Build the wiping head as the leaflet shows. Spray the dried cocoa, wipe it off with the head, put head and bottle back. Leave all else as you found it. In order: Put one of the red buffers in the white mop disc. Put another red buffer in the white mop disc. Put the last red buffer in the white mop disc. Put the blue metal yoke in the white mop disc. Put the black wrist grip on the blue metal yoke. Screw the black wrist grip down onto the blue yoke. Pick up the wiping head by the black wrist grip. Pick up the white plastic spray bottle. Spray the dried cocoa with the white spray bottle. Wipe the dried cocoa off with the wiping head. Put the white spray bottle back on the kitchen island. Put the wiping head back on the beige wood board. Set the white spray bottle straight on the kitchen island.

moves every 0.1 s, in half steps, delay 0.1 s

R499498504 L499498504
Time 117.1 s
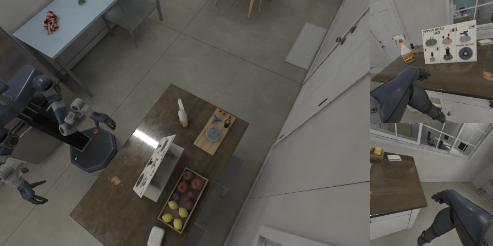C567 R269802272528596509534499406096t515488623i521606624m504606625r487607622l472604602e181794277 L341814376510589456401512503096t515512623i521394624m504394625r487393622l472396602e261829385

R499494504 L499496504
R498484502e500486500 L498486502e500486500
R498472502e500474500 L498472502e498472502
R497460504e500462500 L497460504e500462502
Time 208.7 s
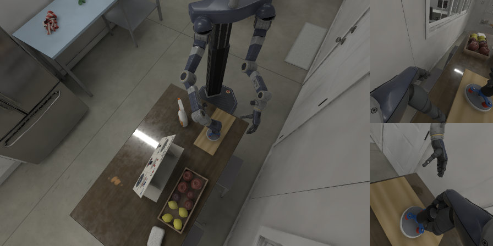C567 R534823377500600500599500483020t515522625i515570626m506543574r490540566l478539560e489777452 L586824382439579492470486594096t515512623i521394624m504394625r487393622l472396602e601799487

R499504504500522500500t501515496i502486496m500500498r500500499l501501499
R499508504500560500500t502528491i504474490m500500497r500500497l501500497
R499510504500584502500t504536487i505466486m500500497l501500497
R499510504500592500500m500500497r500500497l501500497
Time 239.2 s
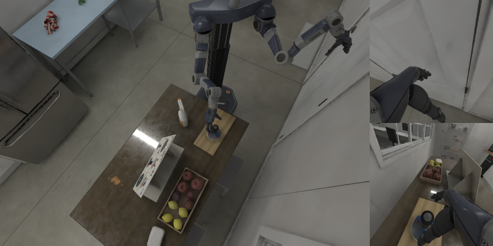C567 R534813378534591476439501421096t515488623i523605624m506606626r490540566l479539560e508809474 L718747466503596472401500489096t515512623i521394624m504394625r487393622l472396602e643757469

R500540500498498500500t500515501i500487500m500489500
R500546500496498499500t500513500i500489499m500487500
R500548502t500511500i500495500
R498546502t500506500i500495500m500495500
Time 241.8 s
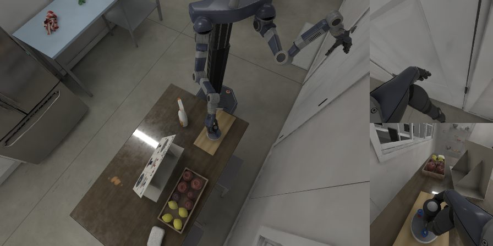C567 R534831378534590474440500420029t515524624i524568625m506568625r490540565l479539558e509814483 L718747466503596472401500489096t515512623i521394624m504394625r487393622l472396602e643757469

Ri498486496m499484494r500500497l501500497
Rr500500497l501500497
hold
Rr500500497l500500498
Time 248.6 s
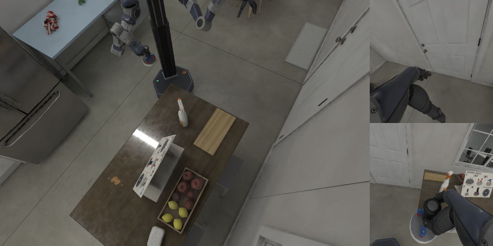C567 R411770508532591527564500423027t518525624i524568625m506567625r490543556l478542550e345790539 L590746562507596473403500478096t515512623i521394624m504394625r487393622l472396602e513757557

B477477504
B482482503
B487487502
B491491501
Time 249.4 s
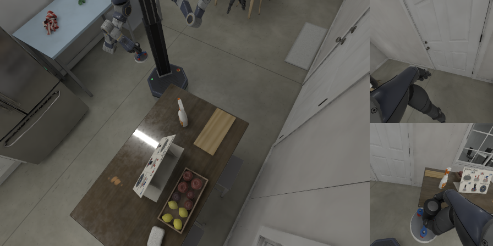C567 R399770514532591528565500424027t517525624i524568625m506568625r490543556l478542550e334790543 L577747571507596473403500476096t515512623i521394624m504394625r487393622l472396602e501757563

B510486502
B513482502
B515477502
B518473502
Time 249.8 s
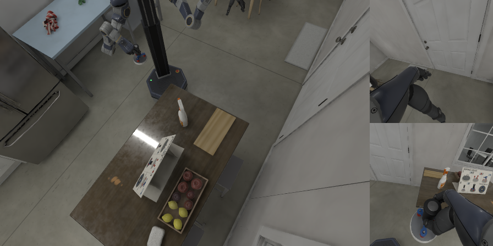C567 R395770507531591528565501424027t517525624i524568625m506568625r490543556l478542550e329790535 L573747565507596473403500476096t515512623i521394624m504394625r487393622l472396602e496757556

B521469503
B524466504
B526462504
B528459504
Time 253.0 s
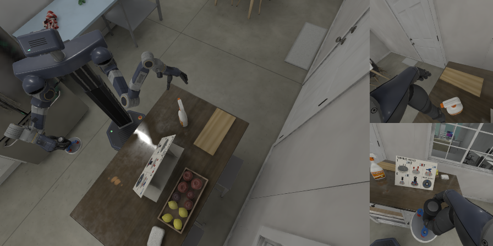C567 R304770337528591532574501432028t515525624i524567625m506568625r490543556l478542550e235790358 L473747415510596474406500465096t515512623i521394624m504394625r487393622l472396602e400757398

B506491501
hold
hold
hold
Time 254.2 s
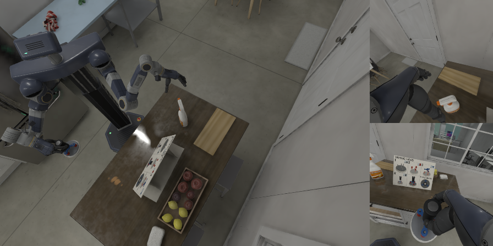C567 R302770334528591531574501433027t515525624i524568625m506568625r490543556l478542550e234790356 L472747413510596474406500465096t515512623i521394624m504394625r487393622l472396602e398757396

R500514502e502516498 L500516502e498518500
R498530502e501530496 L500530502e500532500
R498540502e500542498 L498542502e500544500
R500548502e501548504 L498550502e496550499
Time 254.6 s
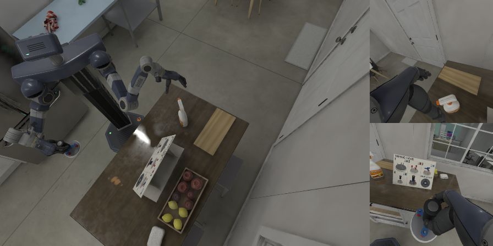C567 R302776334528591531574501433027t515525624i524568625m506568625r490543556l478542550e234797356 L472752413510596474406500465096t515512623i521394624m504394625r487393622l472396602e398764396

R499548504e501546504 L500550502e496550499
R499540504e500540498 L499542504e500544500
R500536502e501538496 L499538504e500542500
R498538502e502538498 L499540504e500542500
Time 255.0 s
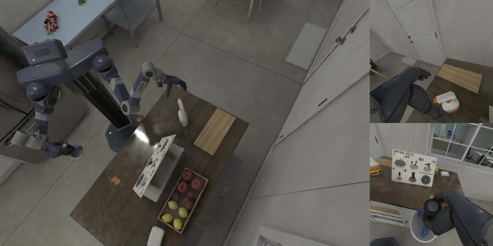C567 R303786334528591531574500433027t515525624i524568625m506568625r490543556l478542550e234807357 L472763413510596474406500465096t515512623i521394624m504394625r487393622l472396602e398774396

R498538502e502540498 L499540504e498542500
R500538502e500538498 L500538502e498540500
R500536502t506541481i497479492e501536496 L498536502e500538500
R498530502e501532492 L498532502e500536500
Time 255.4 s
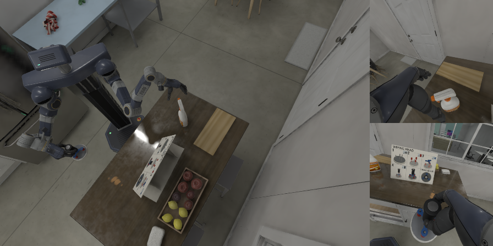C567 R303795334528591531574500433027t515525624i524568625m506568625r490543556l478542550e234816357 L472772413510596474406500465096t515512623i521394624m504394625r487393622l472396602e398783396

R497518504e501522490 L499522504e502526500
R499506504e501510494 L499508504
hold
hold
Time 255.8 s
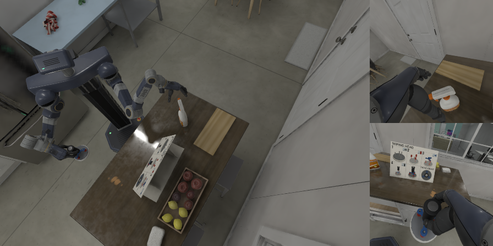C567 R303799334528591531574500433027t516525624i525567625m506568625r490543556l478542550e234819355 L472776413510596474406500465096t515512623i521394624m504394625r487393622l472396602e398786396

hold
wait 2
Li499500500m500508500r500502501
Li497500500m500530494r500525500l501510505
Li495500500m501553474r501555484l504540505
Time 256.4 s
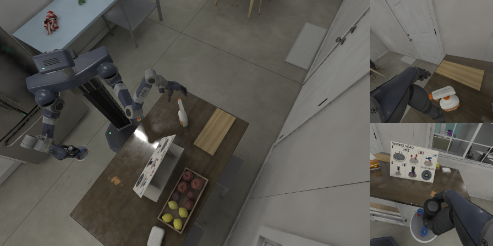C567 R303799334528591531574500433027t516525624i525567625m506568625r490543556l478542550e234819356 L472776413510596474406500465096t515512623i521394624m504399625r488395622l472396602e398786396

Li495500500m502551453r502559458l507562483
Lm502530457r502538446l506552457
Lr501513463l503524456
Lr501501485l500502474
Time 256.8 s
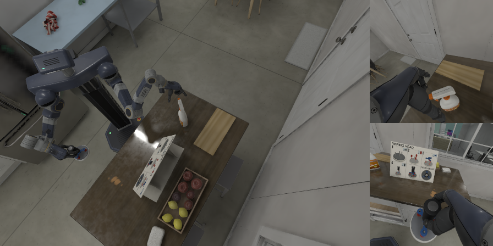C567 R302799334528591531574500433027t516525624i525567625m506568625r490543556l478542550e234819356 L472776413510596474406500465072t515512623i515395624m506456578r489460575l479462576e398786396

Lr501500496l500500493
Ll501500498
Ll501500498
hold
hold
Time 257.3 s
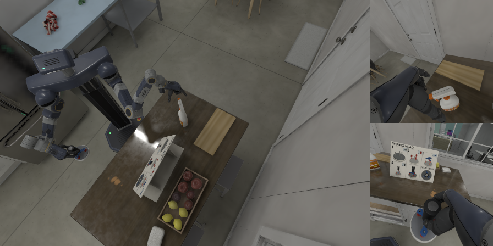C567 R302799334528591531574500433027t516525624i525567625m506568625r490543556l478542550e234819356 L472776413510596474406500465072t515512623i515395624m506457575r491460566l479461560e398786396

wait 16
Rt504541481i496478492m499480492
hold
hold
hold
hold
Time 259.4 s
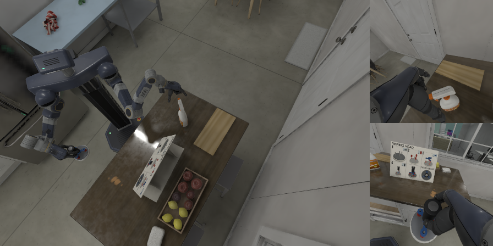C567 R302799334528591531574500433028t516525624i523568625m506568625r490543556l478542550e234819356 L472776413510596474406500465072t515512623i515395624m506457575r491460566l479461560e398786396

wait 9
Rt503541482i498478492
hold
hold
hold
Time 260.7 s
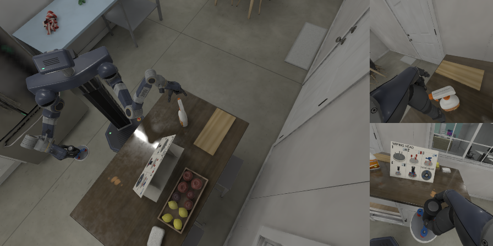C567 R302799334528591531574500433028t515525624i524568625m506568626r490543556l478542550e234819356 L472776413510596474406500465072t515512623i515395624m506457575r491460566l479461560e398786396

hold
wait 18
L509514493500504500500t500495502i500511502
L520528485500510500500t500488502i500517502
L522538485500510500500t500489501i500516501
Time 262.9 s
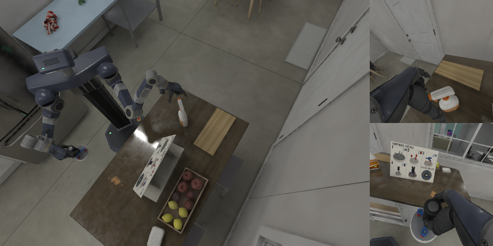C567 R302799334528591531574500433028t515525624i524568625m506568626r490543556l478542550e234819356 L474779411509596474405500468061t515507624i515405626m506457575r491460566l479461560e398788397

L520542487500508500500t500488500i500511500
L511544491500506500500t500491500i500511500
L504544499t500489500i500510500
L500538502t500489500i500504500
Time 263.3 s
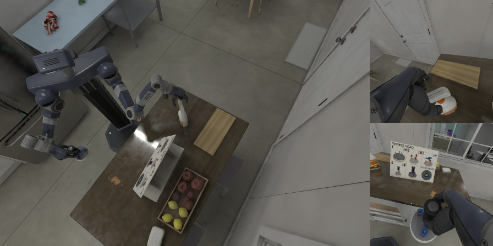C567 R303799334528591531574501433028t515525624i524568625m506568626r490543556l478542550e234819356 L477789408508596473404500472040t515493625i515420626m506457575r491460566l479461560e397794397

L500526502t500495500i500501500
L499514504t500492499i501512498m500500498r499500499l500500499
Lt500499500i500502500m500500499r499500500
Lt500497500
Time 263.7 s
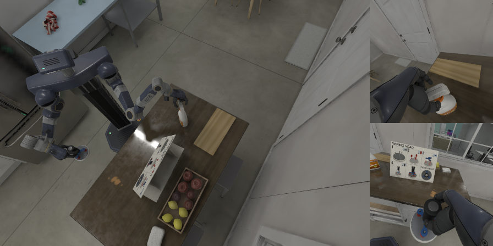C567 R303799334528591531574500433028t515525624i524568625m506568626r490543556l478542550e234819356 L477793408508596473404500472027t515484624i516428625m506457573r490460566l479461559e396797397

L498498502m500500501
Lt500496500i500505500
Lt500495500i500505500
Lt500495500i500505500
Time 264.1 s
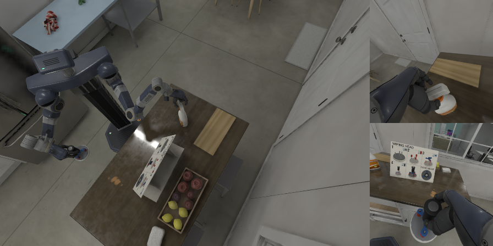C567 R302799334528591531574501433028t515525624i524568625m506568626r490543556l478542550e234819356 L477793408508596473404500472024t515482625i515428626m506457574r490460566l479461559e396797397

Lt500495500i500505500
Lt500495500i500505500
Lt500495500i500506500
Lt500495500i500506500
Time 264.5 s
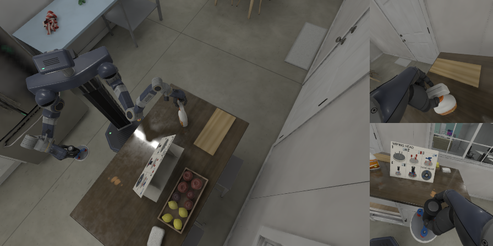C567 R303799334528591531574501433028t515525624i524568625m506568626r490543556l478542550e234819356 L477793408508596473404500472016t515476625i515433626m506457574r490460566l479461559e396797397

Lt500498500i500506500
Lt499501500i500506500
Li501506500
Lt500497499i500502499
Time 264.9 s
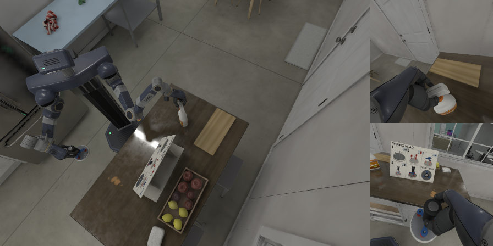C567 R303799334528591531574501433028t515525624i524568625m506568626r490543556l478542550e234819356 L477793408508596473404500472013t515476625i516440626m506457574r490460566l479461559e396797397

Lt501483496i502513495m500500499r500499498l500500499
Lt503471491i504523490m500500497r500500497l500500498
Lt504464486i507531484l501500497
Li506531484m500500497r500500497l501499497
Li507532484m500500497r500500497
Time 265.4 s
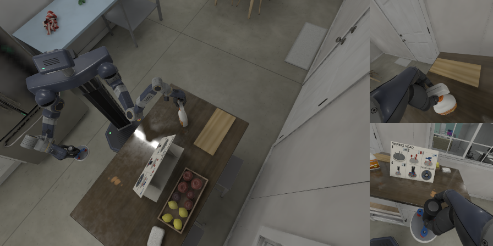C567 R302799334528591531574501433028t515525624i524568625m506568626r490543556l478542550e234819356 L477793408508596473404500472009t515473624i516440625m507456571r490460563l479461556e396797397

Lm500500497r500500497l501499498
L500498502m500500497r500500497l500500498
hold
Lm500500497r500499497l500500498
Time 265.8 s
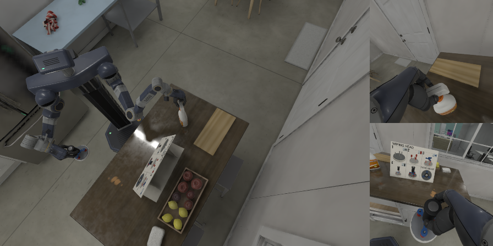C567 R303799334528591531574501433028t515525624i524568625m506568626r490543556l478542550e234819356 L477793408508596473404500472009t515472624i516440625m507456567r490460559l479460553e396797397

hold
Lm500500497r500499498l500499498
hold
Lm500499498r500499499l500499499
L500496502500502500500
L500486502500508500500
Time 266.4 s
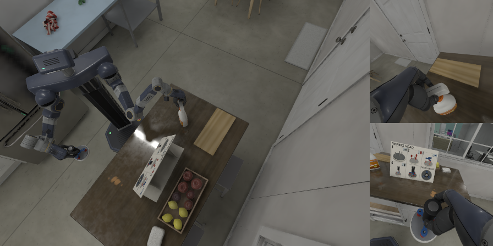C567 R303799334528591531574501433028t515525624i524568625m506568626r490543556l478542550e234819356 L477793408508596474404500473010t515472624i516440625m507455564r490458557l478459551e396797397

L500476502500516500500m500500499r500499499l500499499
R498496502 L499476504498530500500
L499484506498542500500
L499484506498548500500
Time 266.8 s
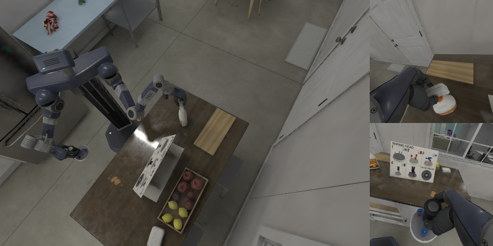C567 R303799334528591531574501433028t515525624i524568625m506568626r490543556l478542550e234819356 L477790408501596472400500494010t515472624i516440625m507455563r490458556l478458551e400793399

L501486504500552500500
L502492502500552500500e532470518
L502494500498552500500e528472518
L502492500498552500500
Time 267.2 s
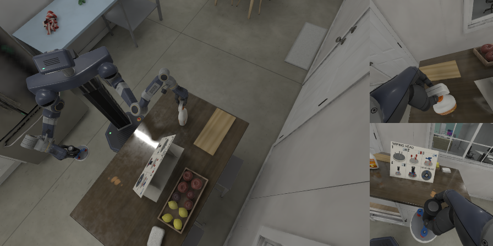C567 R303799334528591531574501433028t515525624i524568625m506568626r490543556l478542550e234819356 L478790408490596474406500534010t515472624i516440625m507455563r490458556l478458551e407787403

L500492502500550500500
L500494502498550500500
L500492500498552500500
L500492500500550500500
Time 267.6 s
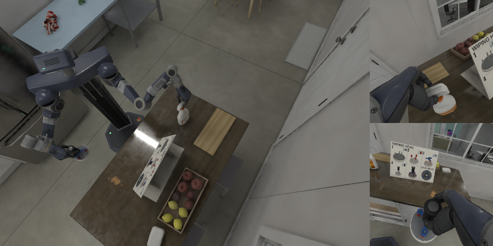C567 R303799334528591531574501433028t515525624i524568625m506568626r490543556l478542550e234819356 L478790408481596480427500568010t514472624i516440625m507455563r490458556l478458551e415782411

L498494500500548500500e521458523
Re502498498 L498494500498544500500e510446514
L498492500498538500500e510444516
L496496499500532500500e508456515
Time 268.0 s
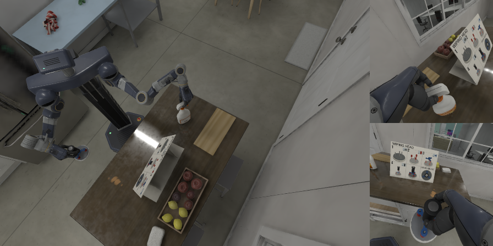C567 R303799334528591531574501433028t515525624i524568625m506568626r490543556l478542550e234819356 L479790408475596487454500589009t514472624i516440625m507455563r490458556l478458551e418772415

L496500499500526498500e506472513
L496508501500514498500
L496514501500504500500
L496508501
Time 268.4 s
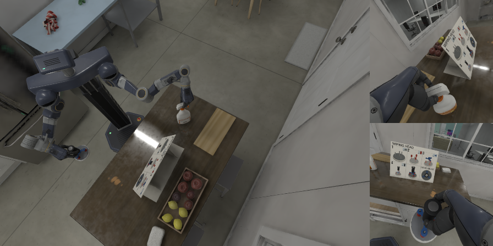C567 R303799334528591531574501433028t515525624i524568625m506568626r490543556l478542550e234819355 L479793407474596490465500594009t515472624i516440625m507455563r490458556l478458551e419770416

L498500502500500500500
L498500502
Lt506466486r499499500
L500494502
hold
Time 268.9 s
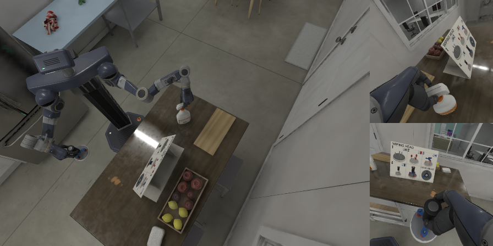C567 R303799334528591531574501433028t515525624i524568625m506568626r490543556l478542550e234819355 L479793407474596490466500594009t515472624i516440625m507455563r490457556l478458551e419770417

hold
hold
hold
L498492502
hold
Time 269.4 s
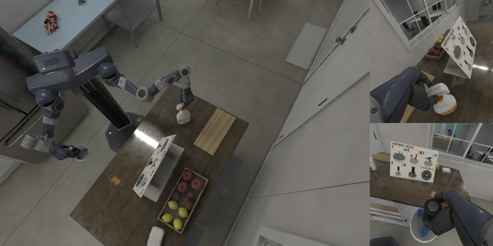C567 R303799334528591531574501433028t515525624i524568625m506568626r490543556l478542550e234819355 L479793407474596490466500594010t515472624i516440625m507455563r489457556l478458551e419770417

hold
hold
L495498503t504474491i505525489
L494502501t501491498i501509497
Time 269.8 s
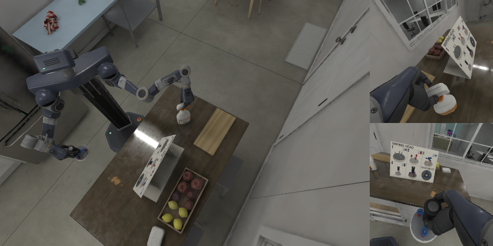C567 R303799334528591531574501433028t515525624i524568625m506568626r490543556l478542550e234819355 L479793408474596490465500594010t516472624i516440625m507455563r489457556l478458551e419770417

L494504501t500501500i500499500
Lt500502500i500498500
Lt500503500i499497500
Lt500503500i499496500
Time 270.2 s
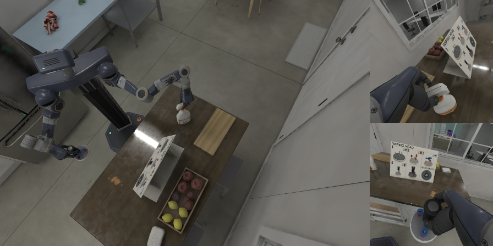C567 R303799334528591531574500433028t515525624i524568625m506568626r490543556l478542550e234819355 L479793408474596490465500594014t515476625i515438626m507455563r489457556l478458551e419771417

Lt500510500i500487500m500499503r500502503l501502504
Lt500517500i500480500m500501504r500501503l500501503
Lt500519500i500478500m499501508r500502507l501502505
Lt500512500m499501508r500500504
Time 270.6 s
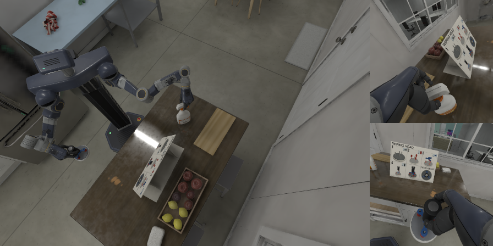C567 R303799334528591531574501433028t515525624i524568625m506568626r490543556l478542550e234819355 L478793407474596490465500594039t515491625i515418626m507456568r490459560l478460554e419771417

Lr500500503l500500502
Lt500501500m500500503r500500502l500500502
hold
Lt500499500r500500502
Lm500500501r500500502l501500502
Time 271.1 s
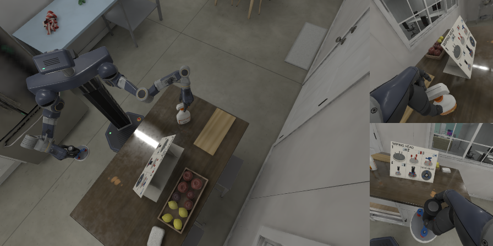C567 R303799334528591531574501433028t515525624i524568625m506568626r490543556l478542550e234819355 L478794407474596490465500594047t515496625i515411626m506456574r490459565l478461559e419771417

hold
Lr500501501
hold
L498492502
L497464504500498500500e496468501
L495436507500492498500e490448499
L487424518503474494500e480454483
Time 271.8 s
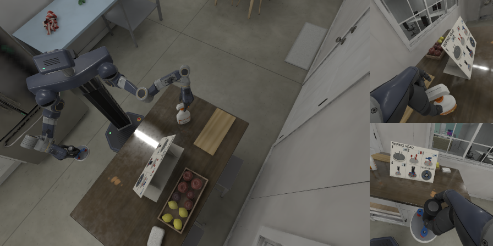C567 R303799334528591531574501433028t515525624i524568625m506568626r490543556l478542550e234819355 L479788408474596490464500593047t515496625i515411626m506456574r490460566l479460559e418765417

L480426532505456491500e468472465
L475440535506444487500e452476449
L471458532506438487500e441482441
L466468530506436489500e431482440
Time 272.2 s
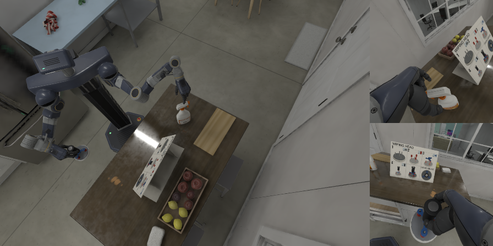C567 R303799334528591531574501433028t515525624i524568625m506568626r490543556l478542550e234819355 L475774414486598486434501575047t515496625i515411626m506456574r490460566l479460559e408759406

L462470527506436489500e429496442
L455468520504438486500e431516444
L452468514502438486500
L447468507500438486500
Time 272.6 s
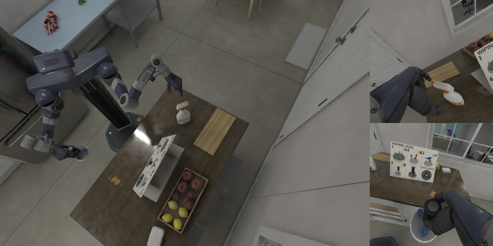C567 R303799334528591531574501433028t515525624i524568625m506568626r490543556l478542550e234819355 L467767418503599485407508535047t515496625i515411626m506456574r490460566l479460559e393761394

L441470500498438484500
L436472493494438483500
L431474487493438481500
L426476480491440481500
